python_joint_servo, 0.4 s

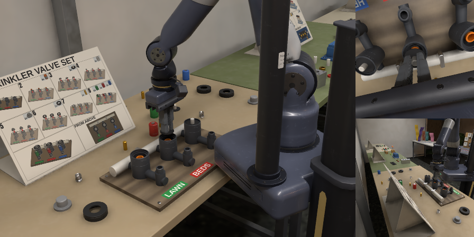R joints -51 28 113 0 39 25, 267 260 110, 0 0 -100, -45 89 0, 11. Torso joints 541. Base. Camera -694 640 646, 82 -36 -44, -42 -91 -5
arm.servo_j([-0.898, 0.481, 1.977, -0.002, 0.681, 0.433])
arm.gripper.move(0.011)
torso.move(0.541)
base.move(0.000, 0.000, 0.000)

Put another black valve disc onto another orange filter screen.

arm.servo_j([-0.900, 0.501, 1.983, -0.002, 0.653, 0.435])
arm.gripper.move(0.007)
